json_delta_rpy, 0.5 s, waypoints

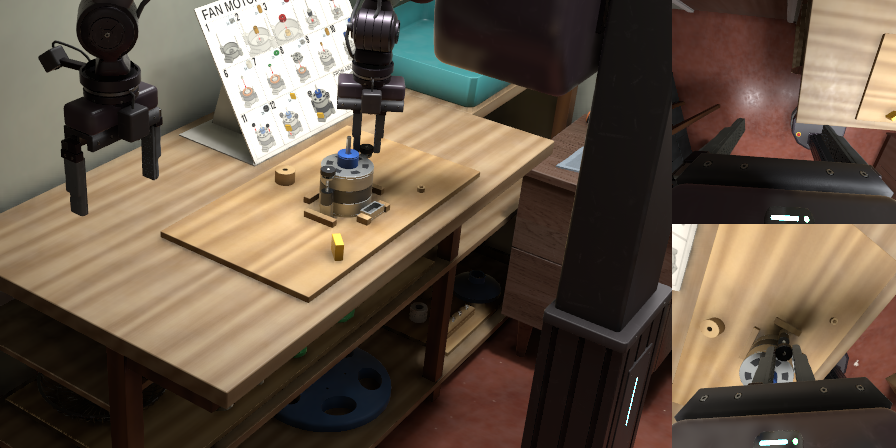R 437 -259 108, 0 0 -100, -82 -57 0, 24. L 401 369 294, 0 0 -100, 0 -100 0, 110. Base. Camera -479 1218 953, 47 -72 -50, -82 -57 6

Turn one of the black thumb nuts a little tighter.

{"right": {"position": {"x": 1.8, "y": 0.8, "z": 7.8}, "rotation": {"roll": 0.0, "pitch": 0.0, "yaw": 2.5}, "grip": 0.32}, "left": {"position": {"x": 0.3, "y": 0.1, "z": -0.2}, "rotation": {"roll": -0.1, "pitch": 0.0, "yaw": 0.0}}}
